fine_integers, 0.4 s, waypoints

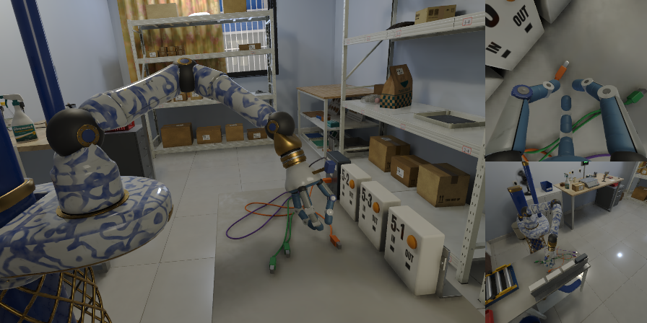R 594 -47 847, 28 -41 -87, -95 -21 -21, 23, tips 0 -20 146, 17 10 147, -17 10 147. Base. Camera 409 -656 1224, 2 95 -32, 100 -5 -8
59357,-4748,84693,22209,-18727,7512,2349,0,-1971,14632,1715,985,14671,-1701,1003,14659,0,0,0

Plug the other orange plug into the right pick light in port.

60163,-6605,82494,21090,-19566,7365,2311,0,-1924,14584,1738,1025,14620,-1685,1005,14663,-7,1,2
